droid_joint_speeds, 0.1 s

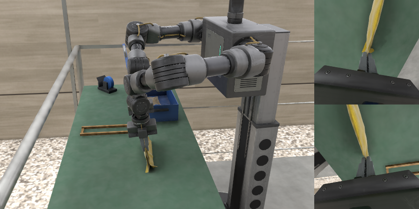R joints 93 -6 -112 88 -70 11 100, 446 10 104, -12 -5 -99, 99 -12 -12, 2. L joints 96 27 -118 106 -63 6 71, 466 196 102, -12 -6 -99, -99 11 12, 2. Torso joints 781. Base. Camera 615 1271 786, -16 -90 -41, -98 18 0

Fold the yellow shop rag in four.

[0.25, -0.08, -0.08, 0.55, 0.14, -0.14, 0.60, 0.98, 0.09, 0.13, 0.04, 0.51, -0.02, -0.24, 0.33, 0.98, 0.014, 0.000, 0.000, 0.00]
